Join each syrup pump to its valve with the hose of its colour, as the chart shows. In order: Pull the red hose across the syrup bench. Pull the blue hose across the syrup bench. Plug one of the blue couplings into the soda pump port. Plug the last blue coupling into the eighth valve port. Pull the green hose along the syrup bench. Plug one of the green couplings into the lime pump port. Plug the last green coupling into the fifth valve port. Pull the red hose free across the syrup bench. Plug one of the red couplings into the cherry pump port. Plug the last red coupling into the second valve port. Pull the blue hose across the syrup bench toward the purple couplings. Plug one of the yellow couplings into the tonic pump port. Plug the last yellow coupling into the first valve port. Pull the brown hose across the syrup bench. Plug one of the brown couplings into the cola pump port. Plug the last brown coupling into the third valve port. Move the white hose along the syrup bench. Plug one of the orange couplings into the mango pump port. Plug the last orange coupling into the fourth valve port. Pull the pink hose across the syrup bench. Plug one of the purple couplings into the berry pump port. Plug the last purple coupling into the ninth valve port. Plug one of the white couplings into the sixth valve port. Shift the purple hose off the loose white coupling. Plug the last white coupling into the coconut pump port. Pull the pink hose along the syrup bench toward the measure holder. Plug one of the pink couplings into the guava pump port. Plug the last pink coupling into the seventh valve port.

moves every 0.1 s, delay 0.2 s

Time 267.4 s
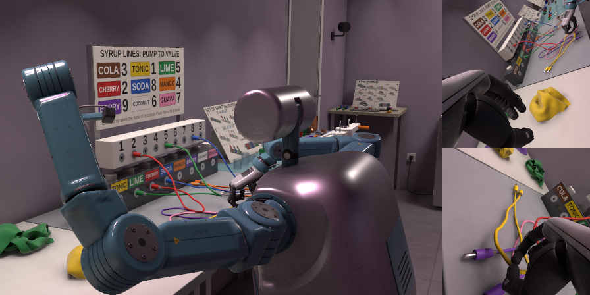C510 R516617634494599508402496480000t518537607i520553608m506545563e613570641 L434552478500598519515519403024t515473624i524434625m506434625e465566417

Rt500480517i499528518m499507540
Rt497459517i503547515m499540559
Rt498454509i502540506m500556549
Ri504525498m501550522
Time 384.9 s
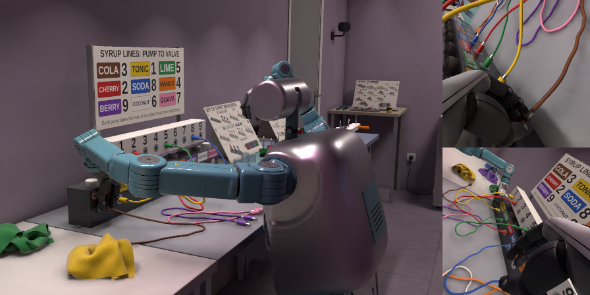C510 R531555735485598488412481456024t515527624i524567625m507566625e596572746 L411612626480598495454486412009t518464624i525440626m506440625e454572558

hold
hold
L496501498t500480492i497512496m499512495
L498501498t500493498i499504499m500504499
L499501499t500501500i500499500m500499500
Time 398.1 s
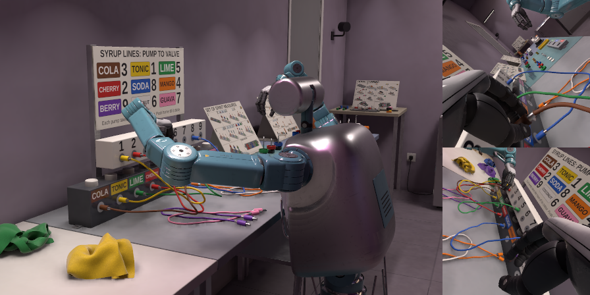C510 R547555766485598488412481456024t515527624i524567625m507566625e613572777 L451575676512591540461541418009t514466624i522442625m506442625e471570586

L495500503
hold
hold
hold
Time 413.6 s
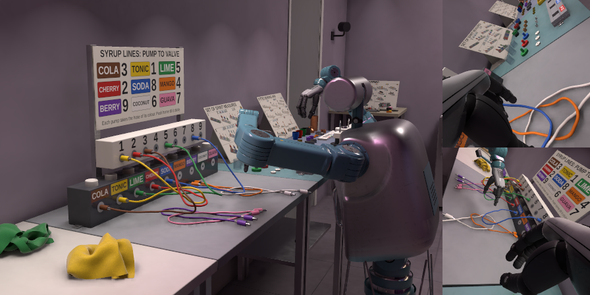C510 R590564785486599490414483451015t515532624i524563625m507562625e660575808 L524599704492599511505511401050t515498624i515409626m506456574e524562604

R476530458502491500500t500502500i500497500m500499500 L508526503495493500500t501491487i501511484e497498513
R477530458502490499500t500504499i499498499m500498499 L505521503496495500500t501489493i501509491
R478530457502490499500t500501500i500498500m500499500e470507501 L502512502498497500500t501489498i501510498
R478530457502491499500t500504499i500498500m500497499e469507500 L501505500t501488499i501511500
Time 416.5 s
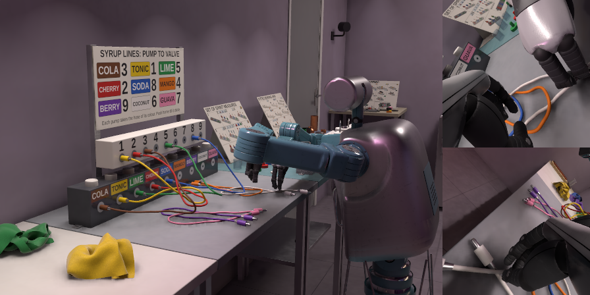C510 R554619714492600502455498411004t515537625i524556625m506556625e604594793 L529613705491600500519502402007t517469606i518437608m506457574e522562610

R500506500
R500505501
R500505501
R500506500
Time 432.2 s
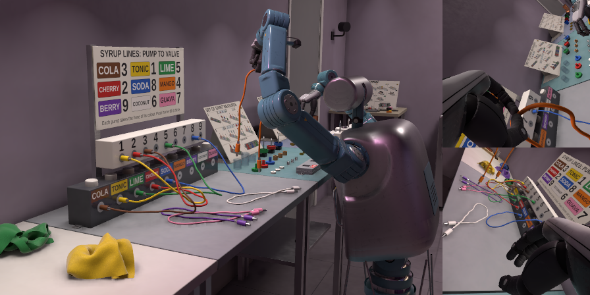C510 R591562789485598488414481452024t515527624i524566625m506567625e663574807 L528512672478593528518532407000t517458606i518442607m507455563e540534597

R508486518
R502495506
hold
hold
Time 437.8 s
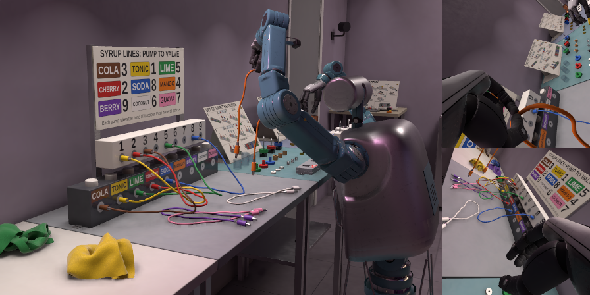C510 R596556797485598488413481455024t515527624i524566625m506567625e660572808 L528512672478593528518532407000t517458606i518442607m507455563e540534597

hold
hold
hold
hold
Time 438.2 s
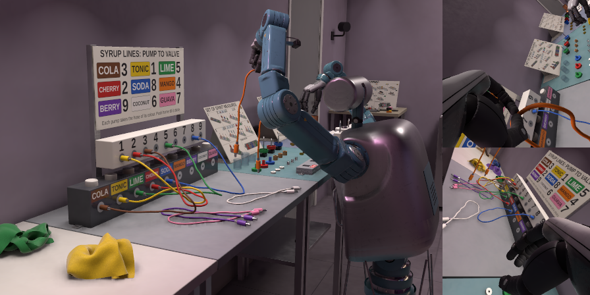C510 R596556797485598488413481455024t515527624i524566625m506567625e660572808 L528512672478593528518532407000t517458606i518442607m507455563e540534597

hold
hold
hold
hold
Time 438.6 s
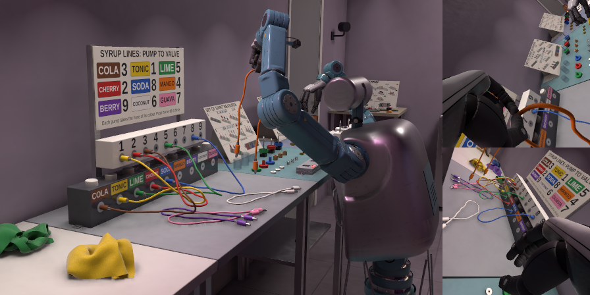C510 R596556797485598488413481455024t515527624i524566625m506567625e660572808 L528512672478593528518532407000t517458606i518442607m507455563e540534597

hold
hold
hold
hold
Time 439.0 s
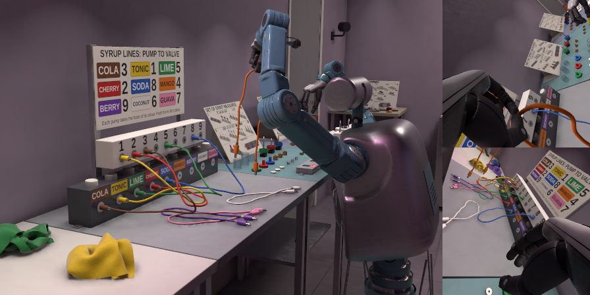C510 R596556797485598488413481455024t515527624i524566625m506567625e660572808 L528512672478593528518532407000t517458606i518442607m507455563e540534597

hold
hold
hold
hold
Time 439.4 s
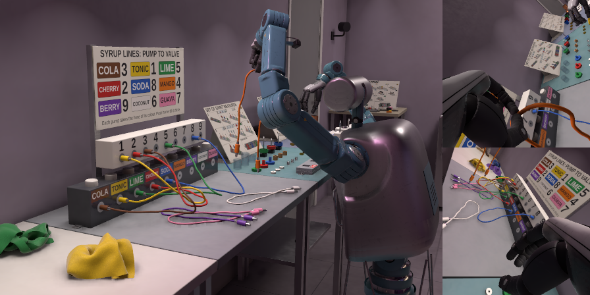C510 R596556797485598488413481455024t515527624i524566625m506567625e660572808 L528512672478593528518532407000t517458606i518442607m507455563e540534597

hold
hold
hold
hold
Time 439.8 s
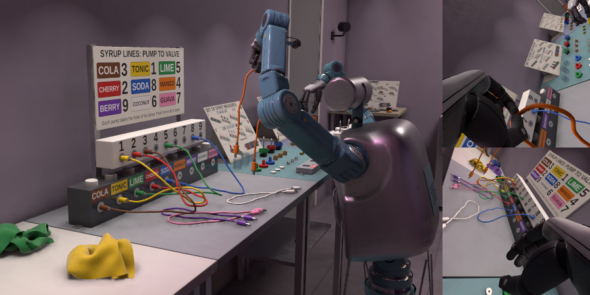C510 R596556797485598488413481455024t515527624i524566625m506567625e660572808 L528512672478593528518532407000t517458606i518442607m507455563e540534597

hold
hold
hold
hold
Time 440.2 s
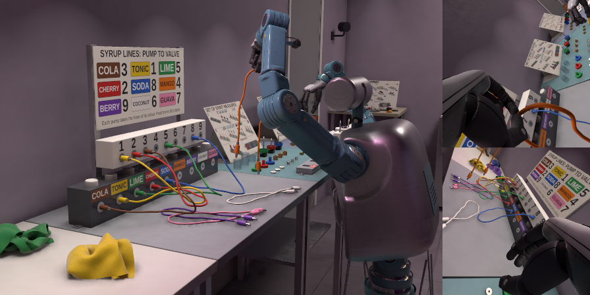C510 R596556797485598488413481455024t515527624i524566625m506567625e660572808 L528512672478593528518532407000t517458606i518442607m507455563e540534597

hold
hold
hold
hold
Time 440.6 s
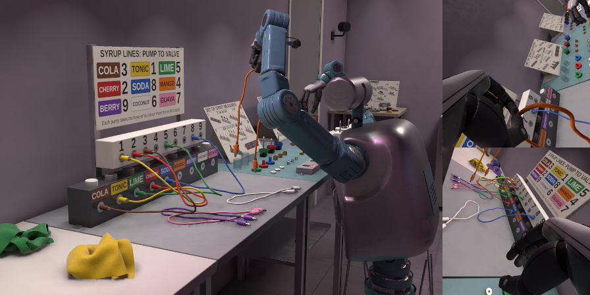C510 R596556797485598488413481455024t515527624i524566625m506567625e660572808 L528512672478593528518532407000t517458606i518442607m507455563e540534597

hold
hold
hold
hold
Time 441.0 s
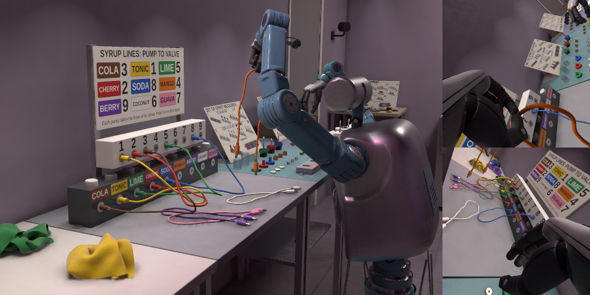C510 R596556797485598488413481455024t515527624i524566625m506567625e660572808 L528512672478593528518532407000t517458606i518442607m507455563e540534597

hold
hold
hold
hold
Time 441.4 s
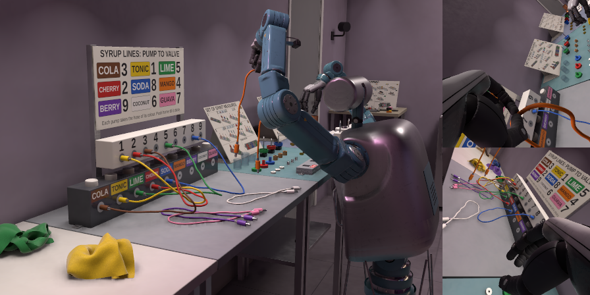C510 R596556797485598488413481455024t515527624i524566625m506567625e660572808 L528512672478593528518532407000t517458606i518442607m507455563e540534597

hold
L503502515501503503500
L507505531501507506500
L510507540502509507500
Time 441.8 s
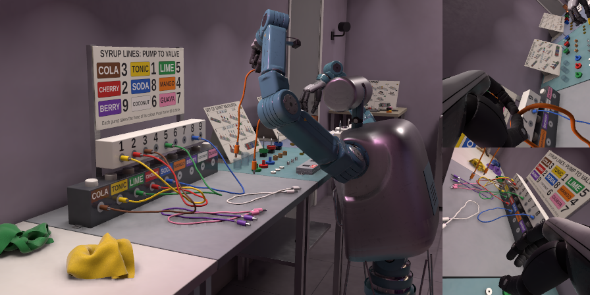C510 R596556797485598488413481455024t515527624i524566625m506567625e660572808 L528512674477593529516533407000t517458606i518442607m507455563e539534598

L511508542503510506500e493500517
L511508543504510506500e494499518
L511508544504510507500
L511508546504510507500
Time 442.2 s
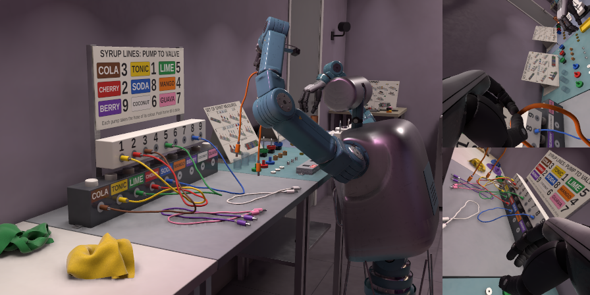C510 R596556797485598488413481455024t515527624i524566625m506567625e660572808 L532515692472589535499537407000t517458606i518442607m507455563e536534606

L512508546505510506500
L512509546505511506500
L511509546505511506500e494503527
L511508547506510506500e496503528
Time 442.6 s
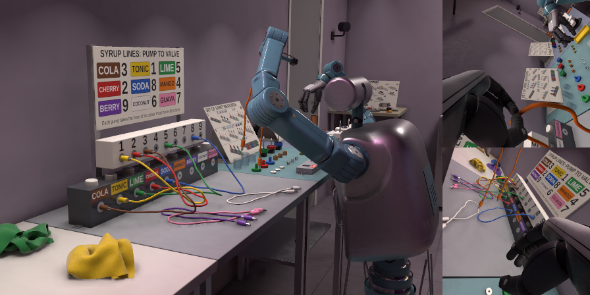C510 R596556797485598488413481455024t515527624i524566625m506567625e660572808 L537519712470584545482541411000t517458606i518442607m507455563e533535617

L512508547507510506500e496505530
L511509547507510505500e496507532
L511509547507510505500e497508533
L511509547507510505500e498511535
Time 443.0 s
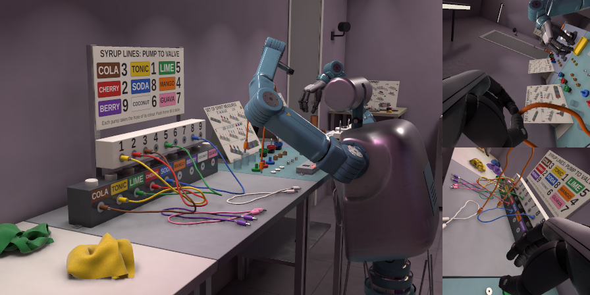C510 R596556797485598488413481455024t515527624i524566625m506567625e660572808 L542522733471577556465546418000t518458606i518442607m507455563e531537630

L510509547507510504500e500512536
L510511545506510503500
L510513541505509503500
L508519533503508502500
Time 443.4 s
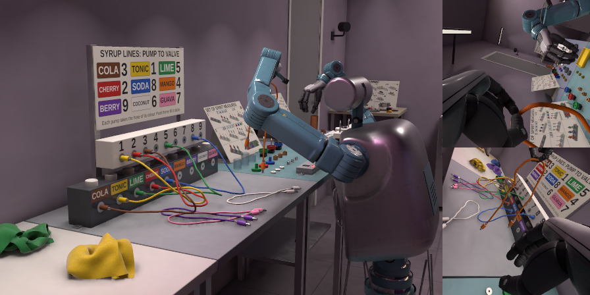C510 R596556797485598488413481455024t515527624i524566625m506567625e660572808 L546526753476570567451550429000t518458606i518442607m507455563e531542646

L505525522500507502500
L501529506496506501500
L499529491494504500500
L497525479494502500500e489507482
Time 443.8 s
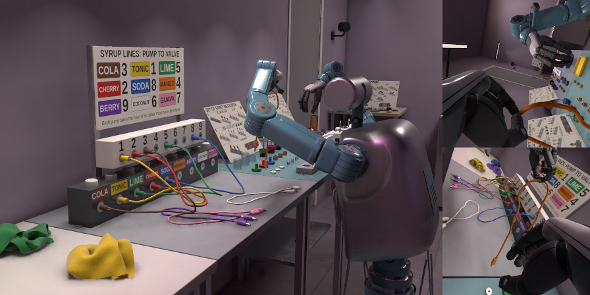C510 R596556797485598488413481455024t515527624i524566625m506567625e660572808 L549536763481570569442549435000t518458606i518442607m507455563e531549655

L496521472495501501500
L496517467495501501500
L496517465495502500500
L496519464495502500500
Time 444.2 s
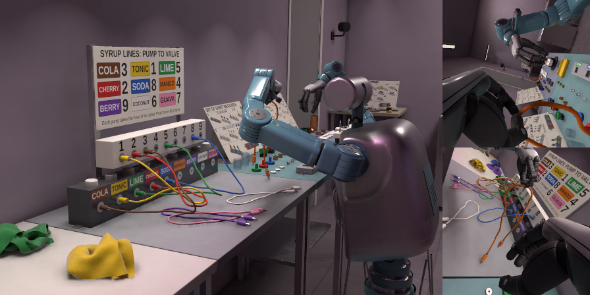C510 R596556797485598488413481455024t515527624i524566625m506567625e660572808 L548546752482575564440543432000t518458606i518442607m507455563e526553645

L495522463494502500500
L495525461493502500500e493510467
L495527461492502500500
L495529461492502500500
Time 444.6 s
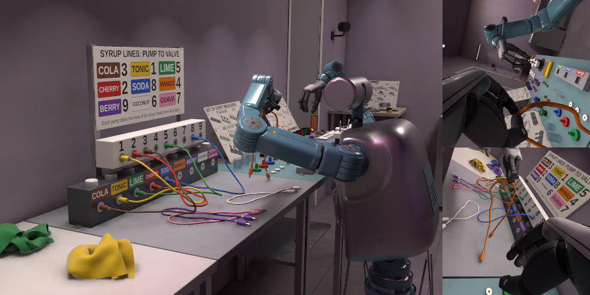C510 R596556797485598488413481455024t515527624i524566625m506567625e660572808 L546555736483580558438538431000t517458606i518442607m507455563e521558631

L495529461491502500500
L495530461491502500500
L495530462491502500500
L495532463491502499500e503513468
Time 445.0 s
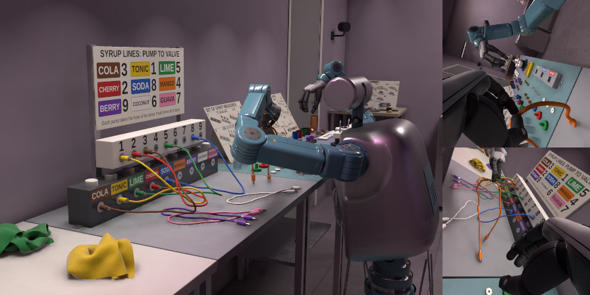C510 R596556797485598488413481455024t515527624i524566625m506567625e660572808 L544568719485586549436529429000t517458606i518442607m507455563e520565617

L495533464491501499500
L495534465491501499500
L495534466490502499500
L495536467490502498500
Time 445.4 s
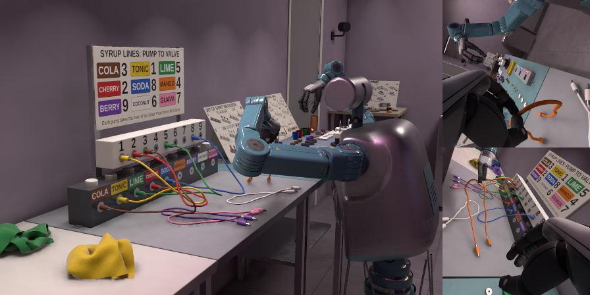C510 R596556797485598488413481455024t515527624i524566625m506567625e660572808 L542582703486591539435521427000t517458606i518442607m507455563e522571604

L495537468490501498500
L496538469490501498500
L496538470489501498500e510507478
L495537471490501498500e510507481
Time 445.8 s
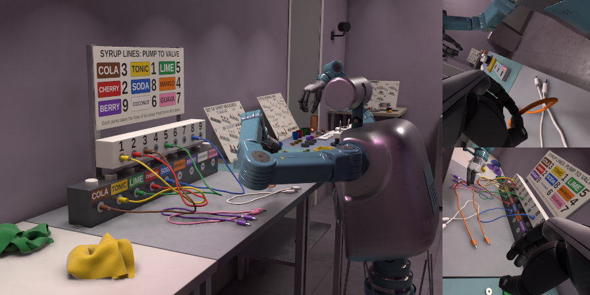C510 R596556797485598488413481455024t515527624i524566625m506567625e660572808 L540598688489596526434513426000t517458606i518442607m507455563e526577593

L495535472490501498500e510507482
L495531474492500498500e510508485
L496524478493500499500
L498513487
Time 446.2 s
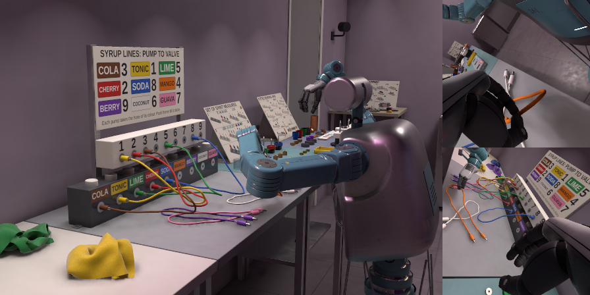C510 R596556797485598488413481455024t515527624i524566625m506567625e660572808 L538613676493599513434505425000t517458606i518442607m507455563e531581585

L499504496
hold
hold
hold
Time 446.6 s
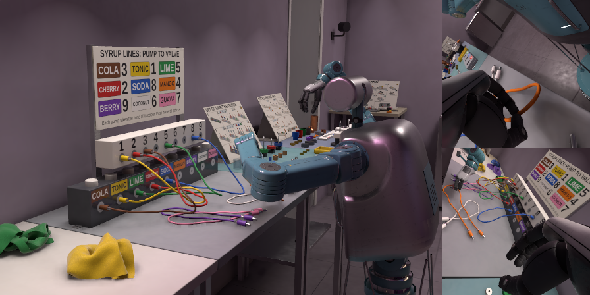C510 R596556797485598488413481455024t515527624i524566625m506567625e660572808 L538617672493599509434502425000t517458606i518442607m507455563e532581583

Lt501496501i500502504m500501504
Lt501509512i499486516m499502522
Lt500535518i500465518m498485549
Lt494551513i502457510m499453555
Lt498540505i505471501m499437537
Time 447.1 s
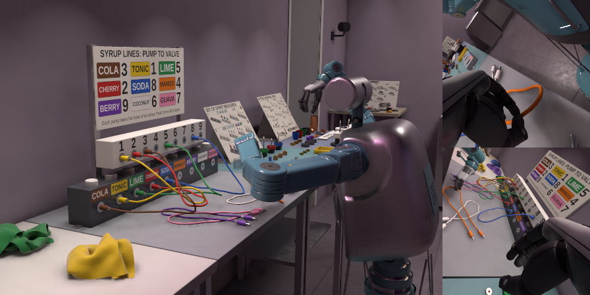C510 R596556797485598488413481455024t515527624i524566625m506567625e660572808 L538617672493599509434502425000t518462614i517434620m506459577e532581583

Lt499522499i506486498m502452513
Lt501509498i504495499
Lt500505498i502497499m501493499
hold
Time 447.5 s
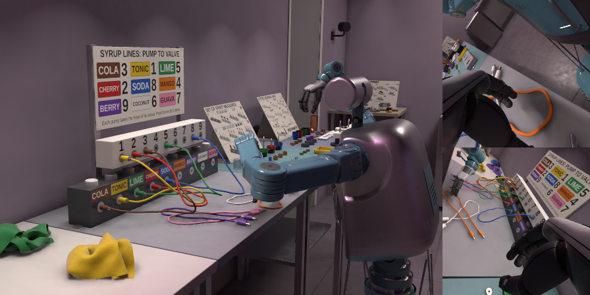C510 R596556797485598488413481455024t515527624i524566625m506567625e660572808 L538617672493599509434502425096t515509624i523396625m506397626e532581583

Lt500496501i500502501m500501500
R493505494 L497491496500496499500t500490501i500505500m500507500
R482514485500501500500 L494478491500491498500t500485501i500510500m500513500
R474521477501502499500 L489468484501487497500t500486501i500511500m500512500
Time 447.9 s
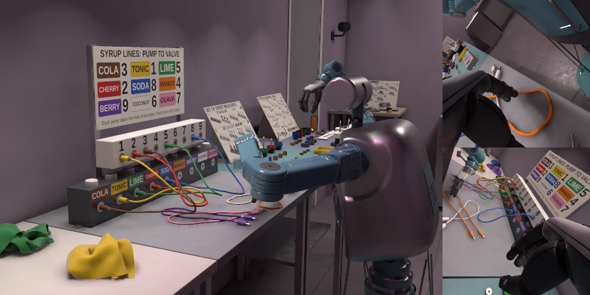C510 R595556797485598488413481455024t515527624i524566625m506567625e660572808 L538616672493599509434502425096t515509623i523398625m506395625e532581582

R470524472502502499500 L486465478501485496500t500487500i501510500m500512500
R467526470502503499500 L484464474501483496500t500487500i501511500m500512500
R467527470502503499500e486505502 L483465474502483496500t500488500i500511500m500512500
R467527470503503499500e482503502 L483465475502483496500t500489500i500511500m500512500
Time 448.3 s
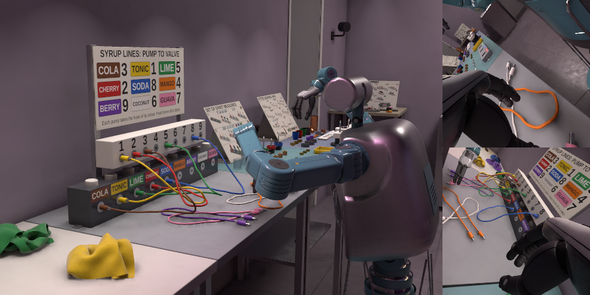C510 R584565787486599491411483457024t515527624i524566625m506567625e657575808 L533603665496600509450506413066t515492624i524412626m506410625e539577574

R467526470503503499500 L483464475502483496500t500491500i500512500m500512500
R466526470502503499500 L483463475502483496500t500491500i500512500m500512500
R466527470502504499500 L484463475502484497500t500501500i500502500m500501500
R467527470503504499500 L484463474502484497500t500495499i499503499m500503499
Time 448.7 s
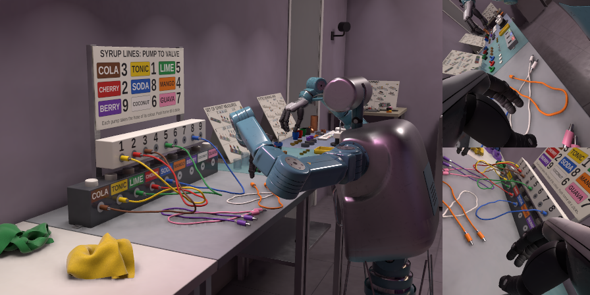C510 R570577774488599495409487461024t515527624i524566625m506567625e647577809 L526587654499599512475511404037t515479624i524426626m506426625e545574568

R467526470503504499500 L483462474503484497500t500498500i500504500m500503500
R466526470503503499500 L483461473503484498500t500496500
R466526470503503498500 L483460473502485498500t500501500i501500500m500499500e500491502
R466525470503504498500 L484463475502488498500t501493499i500503499m500503499e496490505
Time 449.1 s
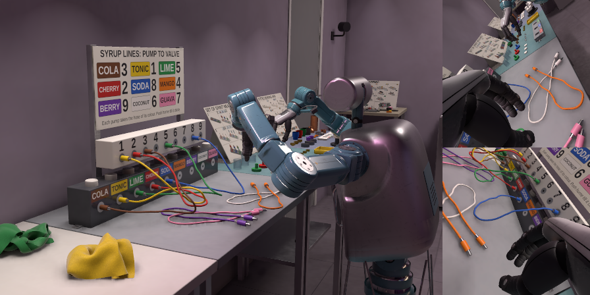C510 R556588762490600500406491466024t515527624i524566625m506567625e630580807 L519571643501599516499516401028t515475624i524432626m506431625e547572567

R466525470503504499500 L486468478502491499500t500501500i500501500m501500500e494490508
R468525472503504499500 L491480486501495500500t500495499i499504499m500503499e495493506
R471523475503504499500 L496491495500498500500t500491498i499505499m500505499
R477520479503503499500 Lt500501500i500499500m500501500
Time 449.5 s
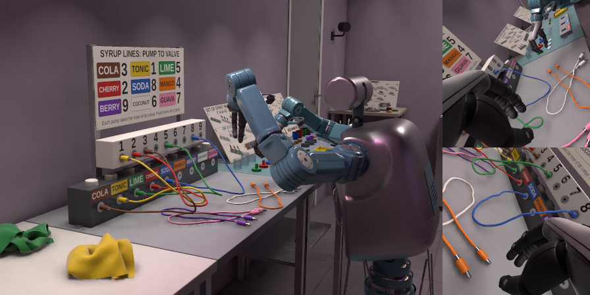C510 R542599749494600505405495470024t515527624i524566625m506567625e612582800 L513556632500598520515519403024t515472624i524434625m507432625e545569569

R483520485502502499500 Lt500504501m500499501
R490514492
R497506497
hold
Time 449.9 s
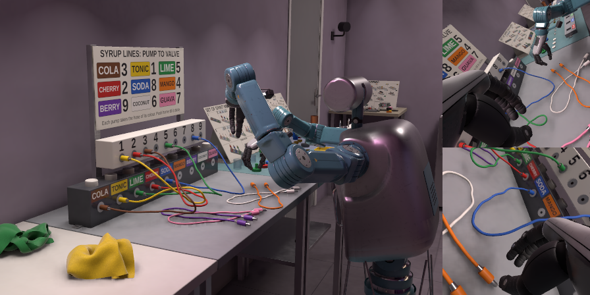C510 R533608741496600509403499474024t515527624i524566625m506567625e604585794 L512555632500598519516519403022t515472624i524435625m506434625e545568569

R500500500
R500501500
R500511500500503500500
R500526500500505500500
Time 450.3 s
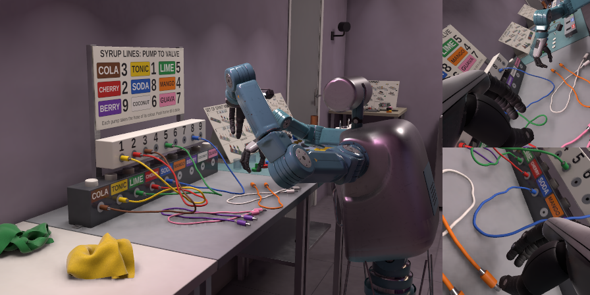C510 R532608740496600509403498474024t515527624i524566625m506567625e604585794 L512555632500598519516519403024t515473624i524434625m506433625e545568569

R500532500500505500500e504513500
R501529500
R501521500
R500514500
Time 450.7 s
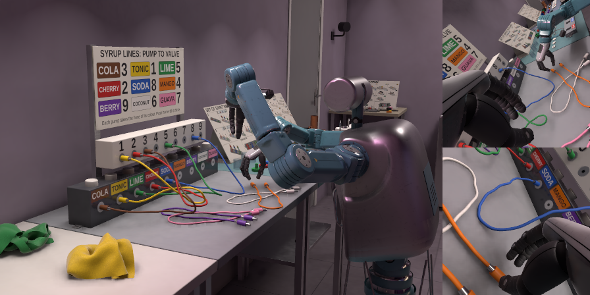C510 R532619740496600509402498480024t515527624i524566625m506567625e605590794 L512555632500598519516519403024t515473624i524434625m506433625e545568569

R499507500
R500502500
hold
hold
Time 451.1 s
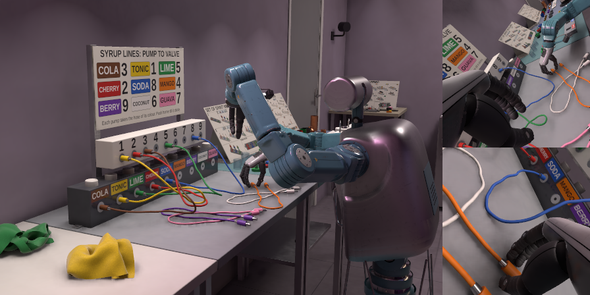C510 R532623740496600509402498480024t515527624i524566625m506567625e606592794 L512555632500598519516519403024t515473624i524434625m506433625e545568569

Rt501504500i500496500m500496500 L500500500
Rt501505500i500495500m500495500
Ri500495500m500495500
Rt500505500i500495500m500495500
Rt500505500i500495500m500495500
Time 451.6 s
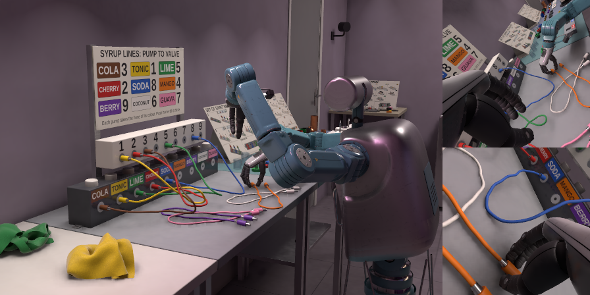C510 R533623740496600509402498480017t515530624i524562625m506562625e606592794 L512555632500598519516519403024t515473624i524434625m506433625e545568569

Rt500505500i500495500m500495500
Rt501504499i500498499m500499499
Rt502515495i499494497m500495497
Rt503525490i498490495m499490494
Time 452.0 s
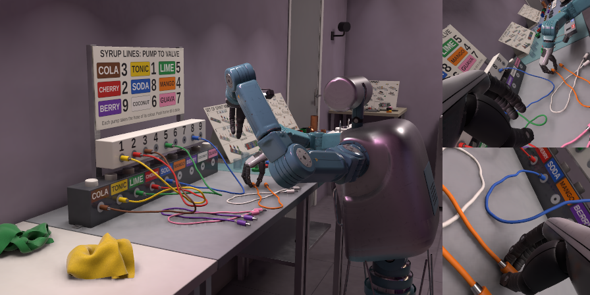C510 R532623740496600509402498480013t515531625i524559626m506559626e606592794 L512555632500598519516519403024t515473624i524434625m506433625e545568569

Rt503529488i497487495m499487494
hold
Ri497486495
hold
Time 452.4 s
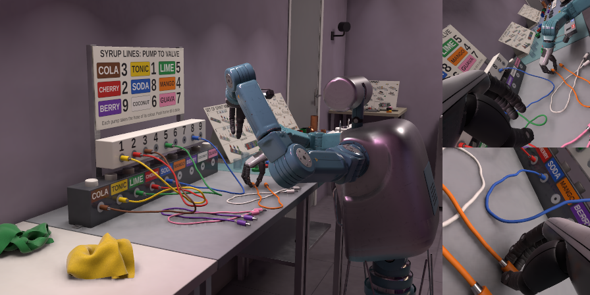C510 R532623740496600509402498480010t515534624i523559625m506559625e606592794 L512555632500598519516519403024t515473624i524434625m506433625e545568569

hold
R499487499501498499500
R499472497501495499500
R498461493501490499500
R498461489502486498500
